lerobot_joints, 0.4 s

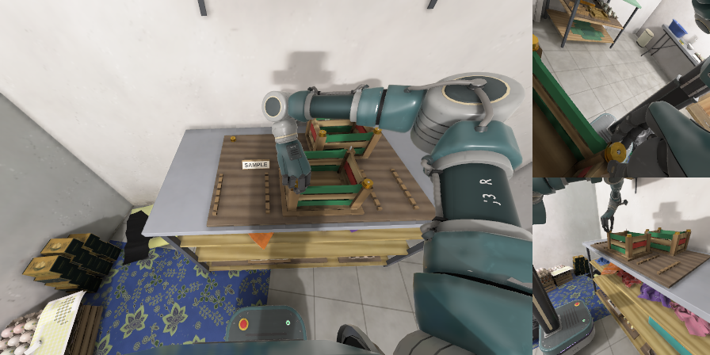R joints 103 27 -111 89 125 -105 -140, 452 -117 965, 0 0 -100, -95 -33 1, 19, tips 14 29 125, 24 64 126, 6 64 126, -10 40 65, -21 39 59. Torso joints 674. Base. Camera 131 -28 1391, 63 0 -78, -2 -100 -2
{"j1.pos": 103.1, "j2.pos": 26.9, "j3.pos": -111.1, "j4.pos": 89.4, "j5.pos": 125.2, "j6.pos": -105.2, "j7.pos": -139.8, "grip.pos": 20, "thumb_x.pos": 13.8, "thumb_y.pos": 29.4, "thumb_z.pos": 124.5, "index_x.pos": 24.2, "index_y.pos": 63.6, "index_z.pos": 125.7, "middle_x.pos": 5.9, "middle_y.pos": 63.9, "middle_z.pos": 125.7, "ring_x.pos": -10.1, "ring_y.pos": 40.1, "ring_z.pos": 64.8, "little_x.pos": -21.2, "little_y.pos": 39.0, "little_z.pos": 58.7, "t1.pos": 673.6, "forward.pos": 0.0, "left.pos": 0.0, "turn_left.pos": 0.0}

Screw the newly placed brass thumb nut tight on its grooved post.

{"j1.pos": 103.4, "j2.pos": 35.3, "j3.pos": -111.8, "j4.pos": 90.2, "j5.pos": 134.9, "j6.pos": -90.9, "j7.pos": -113.2, "grip.pos": 4, "thumb_x.pos": 18.6, "thumb_y.pos": 50.4, "thumb_z.pos": 117.2, "index_x.pos": 22.1, "index_y.pos": 53.6, "index_z.pos": 121.6, "middle_x.pos": 5.9, "middle_y.pos": 54.6, "middle_z.pos": 121.0, "ring_x.pos": -10.0, "ring_y.pos": 40.1, "ring_z.pos": 60.5, "little_x.pos": -20.1, "little_y.pos": 40.1, "little_z.pos": 54.4, "t1.pos": 675.1, "forward.pos": 0.0, "left.pos": -0.1, "turn_left.pos": 0.0}
